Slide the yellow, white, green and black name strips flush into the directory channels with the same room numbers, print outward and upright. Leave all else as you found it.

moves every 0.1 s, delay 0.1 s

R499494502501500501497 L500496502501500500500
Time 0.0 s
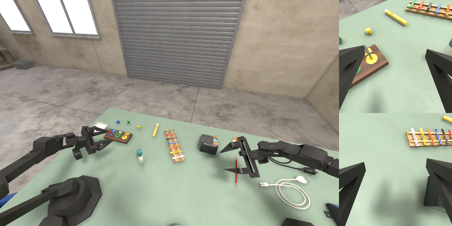C539 R561626333425563520502471596066 L426631369566547558561511422066

R500496505500501501500
R502499510499502500491
R506503522496506499500
R511505534494509497488
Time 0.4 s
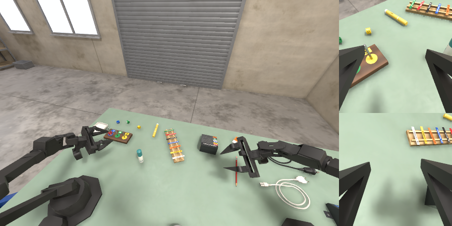C539 R561627334425563520503473596054 L426631369566547558561511422066

R517509547492513496500 L500496502
R521512556491516495486
R524515563491518495500
R525517566491519495487
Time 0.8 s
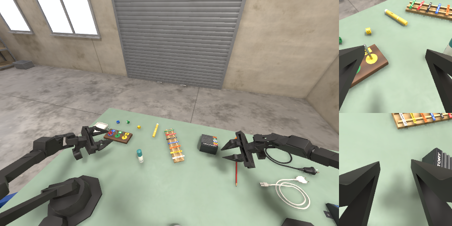C539 R566633347432569523516484597031 L426631369566547558561511421066

R525520566492519495500
R525522566492519495488
R525525564493518495500
R524528561494516496495
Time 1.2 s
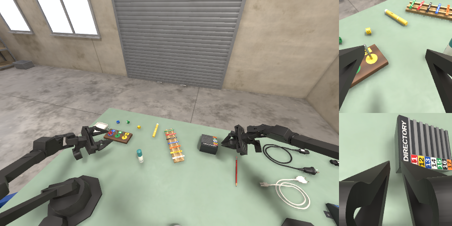C539 R574641366442576527536494593010 L426631369566547558561511421066

R522529557496513497500
R520528553497511498495
R515522544498508498500
R510514534499506499500
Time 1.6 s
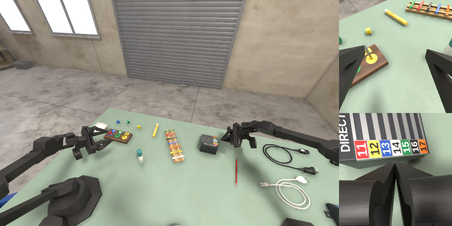C539 R581653383449581529549500587000 L426631369566547558561511421066

R505506523
R502499514
R501495509502501500500
hold
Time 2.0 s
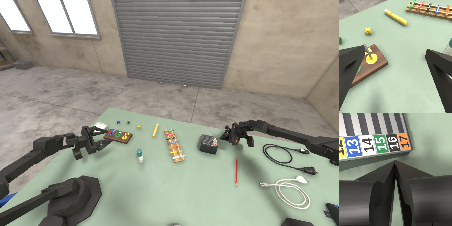C539 R583658388451582529552501585000 L426631369566547558561511421066

hold
R500491506
hold
R499495505502501501500
R499502503501502503500
R498510503500505505500
R497519503499507507500
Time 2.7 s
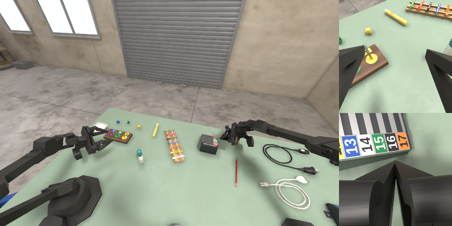C539 R583658389451582529553501585000 L426631369566547558561511421066

R493518505499507506500
R487510508
R480501507501500502500
R473496506502496502500
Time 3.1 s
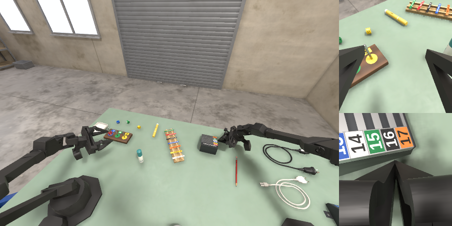C539 R581665389448580531558506581000 L426631369566547558561511421066

R469492507503491502500
R462491506503486502500
R458490506503483502500
R457490506503482501500
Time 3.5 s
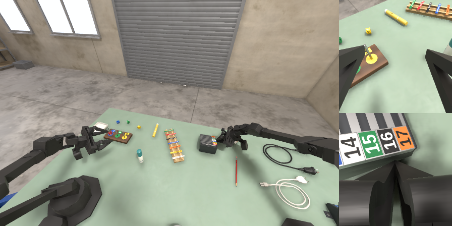C539 R578666391447580529555507583000 L426631369566547558561511421066

R463490507503484501500
R468490506503486501500
R473490504503489501500
hold
